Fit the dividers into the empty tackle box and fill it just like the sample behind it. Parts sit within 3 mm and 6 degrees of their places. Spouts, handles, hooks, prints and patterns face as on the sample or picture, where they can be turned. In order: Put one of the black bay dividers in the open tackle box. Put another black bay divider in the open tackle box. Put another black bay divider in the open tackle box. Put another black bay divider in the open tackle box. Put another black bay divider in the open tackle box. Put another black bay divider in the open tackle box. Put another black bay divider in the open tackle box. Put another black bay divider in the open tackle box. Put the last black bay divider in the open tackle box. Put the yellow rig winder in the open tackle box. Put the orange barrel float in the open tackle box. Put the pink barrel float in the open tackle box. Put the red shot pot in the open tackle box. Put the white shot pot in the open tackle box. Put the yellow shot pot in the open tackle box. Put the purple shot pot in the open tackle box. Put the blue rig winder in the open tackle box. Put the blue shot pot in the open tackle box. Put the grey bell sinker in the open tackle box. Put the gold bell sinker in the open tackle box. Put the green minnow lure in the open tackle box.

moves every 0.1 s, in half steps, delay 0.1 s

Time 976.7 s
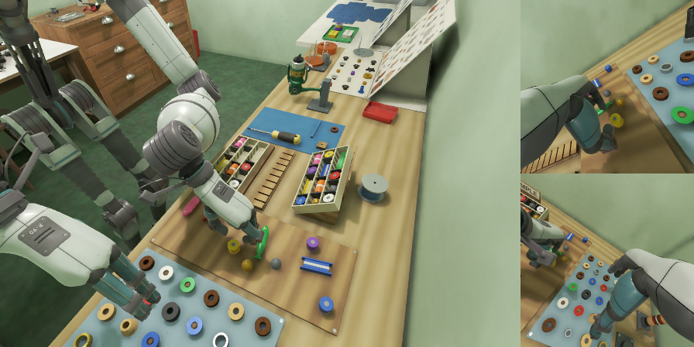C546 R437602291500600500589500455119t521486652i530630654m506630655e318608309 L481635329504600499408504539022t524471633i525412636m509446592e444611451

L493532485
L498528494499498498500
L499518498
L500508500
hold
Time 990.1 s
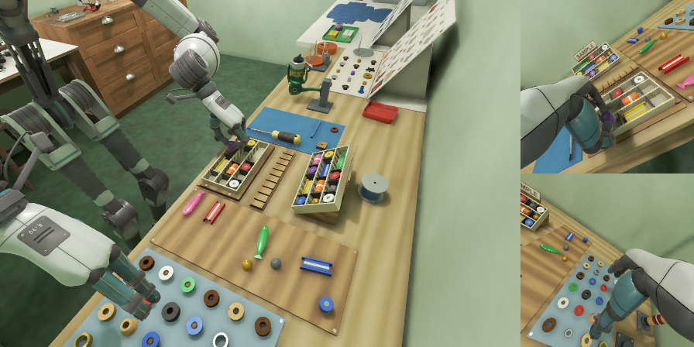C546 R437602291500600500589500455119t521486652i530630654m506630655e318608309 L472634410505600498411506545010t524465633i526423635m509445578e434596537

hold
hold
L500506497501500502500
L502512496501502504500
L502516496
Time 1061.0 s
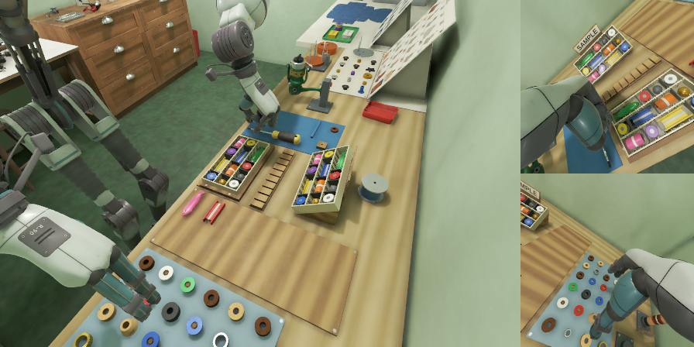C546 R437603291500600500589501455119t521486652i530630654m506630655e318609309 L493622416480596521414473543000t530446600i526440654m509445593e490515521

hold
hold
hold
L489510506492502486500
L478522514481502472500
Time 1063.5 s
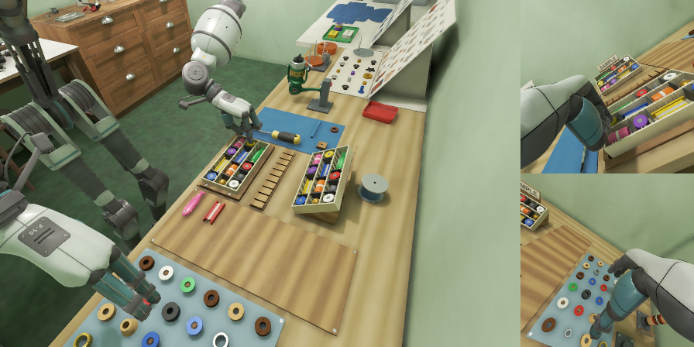C546 R437602291500600500589500455119t521486652i530630654m506630655e317608309 L486635419535592483417539541000t530446600i526440654m509445593e480539534

L485472504498512497500e475496540
L466482512496524495500
L449498520495534494500
L458514515495528494500e465502546
L478528507498516497500e474518525
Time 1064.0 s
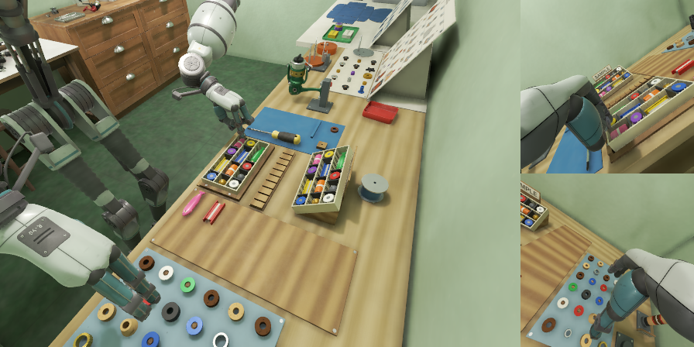C546 R437602291500600500589500455119t521486652i530630654m506630655e318608309 L478632422535590474429544555000t530446600i526440654m509445593e472538545

L494528499e488520507
L499520498
L500510500
hold
L498502501
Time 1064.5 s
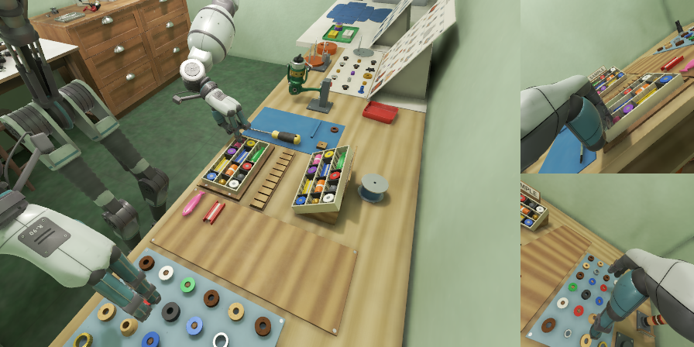C546 R437602291500600500589500455119t521486652i530630654m506630655e318608309 L477636422535590473430544556000t530446600i526440654m509445593e470541546

hold
hold
L499502498500486500500
L498502497500470500500
L495502494500456500500e526558436
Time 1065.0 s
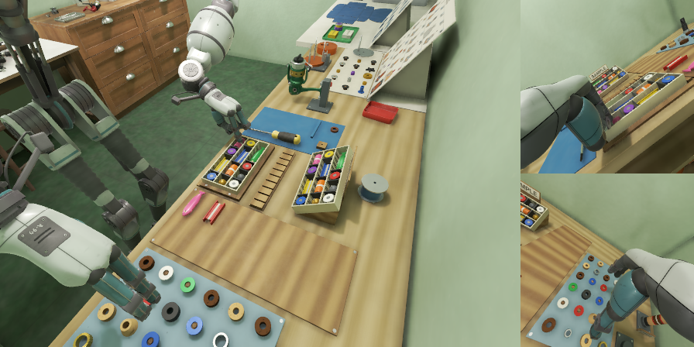C546 R437602291500600500589500455119t521486652i530630654m506630655e318608309 L477636422537590476425544549000t530446600i526440654m509445593e472544543

L495502494500448500500e528568422
L495502494502452499500
L495502497503464500500
L496502498503480500500
L500500500
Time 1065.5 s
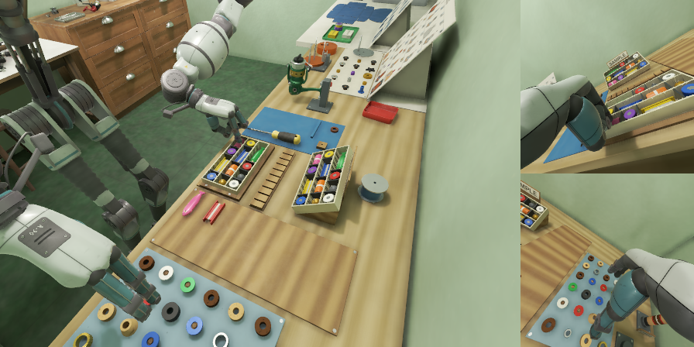C546 R437602291500600500589500455119t521486652i530630654m506630655e318608309 L476636421542590489413544522000t530446600i526440654m509445593e475556530

L500492500502498499500
L503482500501500502500
L510472497506502511500
L521464494514504524500
L539462488521508537500e513440520
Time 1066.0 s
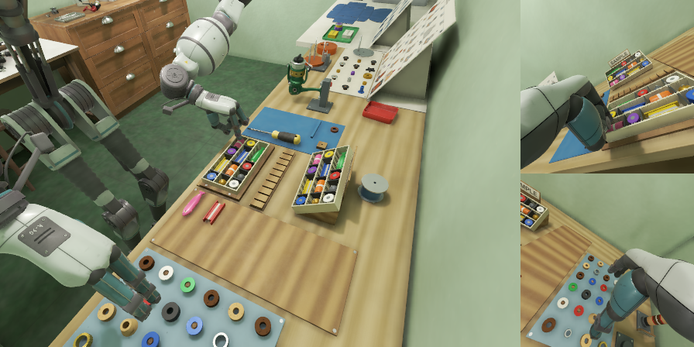C546 R437602291500600500589500455119t521486652i530630654m506630655e318608309 L477632421538592492411539523000t530446600i526440654m509445593e476555530

L555464482524510547500e507446522
L561468480526510553500e507462512
L558470480528512555500e508484497
L555474480528512555500e511506479
L549480482524510550500e512516467
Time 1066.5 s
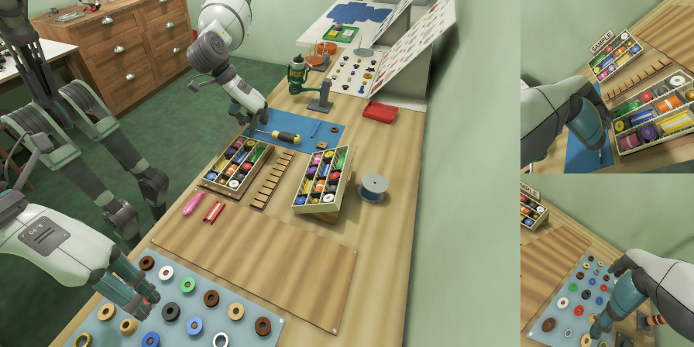C546 R437602291500600500589500455119t521486652i530630654m506630655e318609309 L489624417497599514407492535000t530446600i526440654m509445593e479545533

L539486485519508541500e519508462
L521490491511506524500
hold
L498500501
hold
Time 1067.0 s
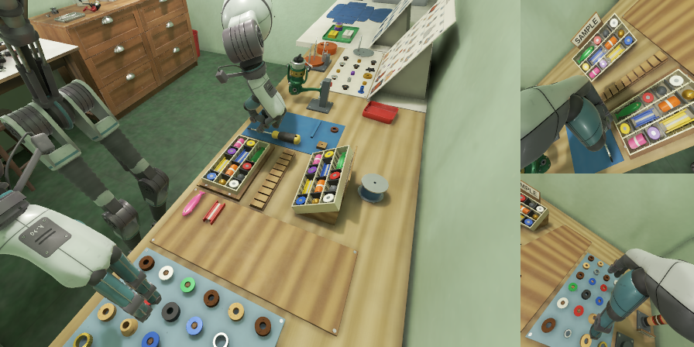C546 R437602291500600500589500455119t521486652i530630654m506630655e318608309 L495621415474593526414465537000t530446600i526440654m509445593e482546526

L501500502
L508484504
L517462509
L525440516
L530430519
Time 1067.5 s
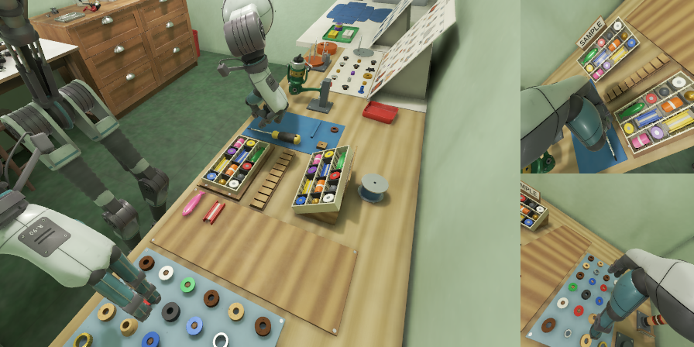C546 R437602291500600500589500455119t521486652i530630654m506630655e318608309 L497616416474593526414466537000t530446600i526440654m509445593e482545527

L528438516
L523452513
L513474507
hold
hold
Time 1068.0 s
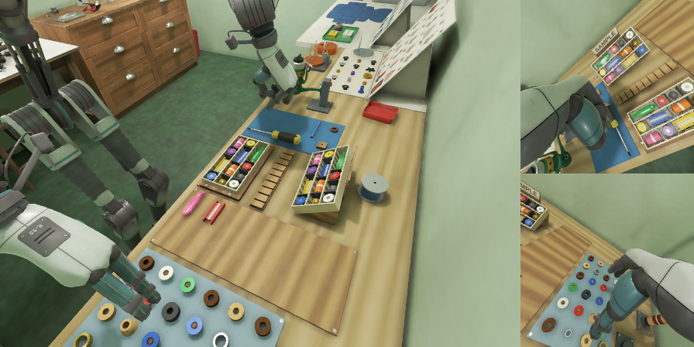C546 R437602291500600500589500455119t521486652i530630654m506630655e318608309 L503604420474593526414466537000t530446600i526440654m509445593e482539531

L500500500
Li500499500
Lt500499508i499491503m499500504
Lt498507532i499470505m499499521
Lt494535551i500448503m497476548
Lt493564543i503443499m498436555
Li505459497m498435538
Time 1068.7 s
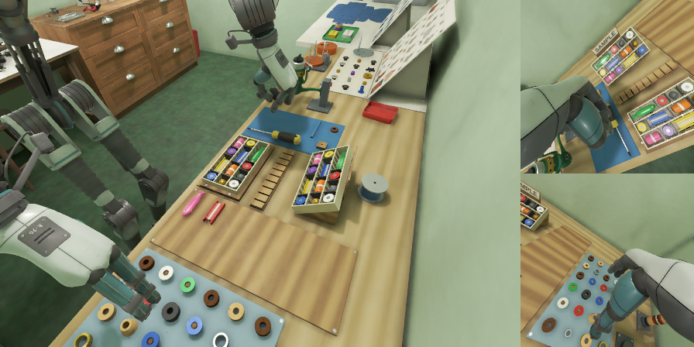C546 R437602291500600500589500455119t521486652i530630654m506630655e318608309 L503604420474593526414466537002t527452631i525416659m508443617e482539531

Lt497537502i504476495m500455513
Lt499514498i502488497m500478501
Lt499507499m500488500
hold
hold
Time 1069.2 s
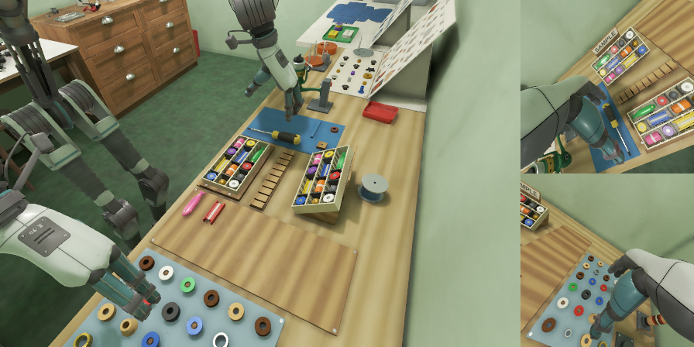C546 R437602291500600500589500455119t521486652i530630654m506630655e318608309 L503604420474593526414466537119t521513652i530371654m506373655e482539531

hold
hold
hold
hold
hold
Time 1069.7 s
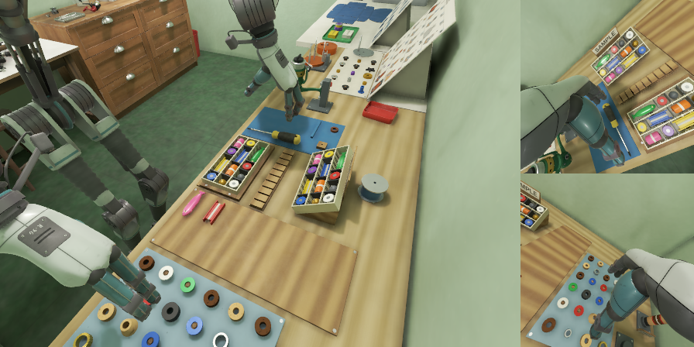C546 R437602291500600500589500455119t521486652i530630654m506630655e318608309 L503604420474593526414466537119t521514652i530370653m506370655e482539531

hold
hold
hold
hold
hold
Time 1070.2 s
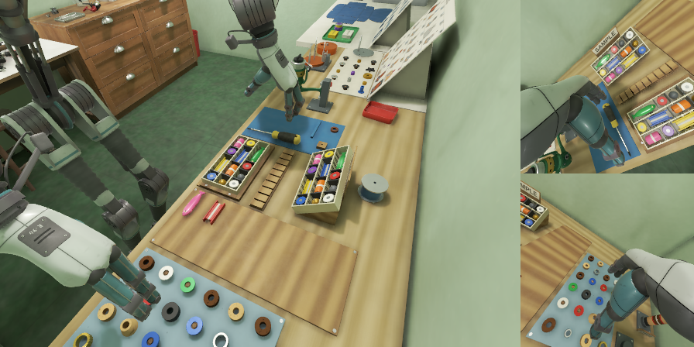C546 R437602291500600500589500455119t521486652i530630654m506630655e318608309 L503604420474593526414466537119t521514652i530370653m506370655e482539531

done
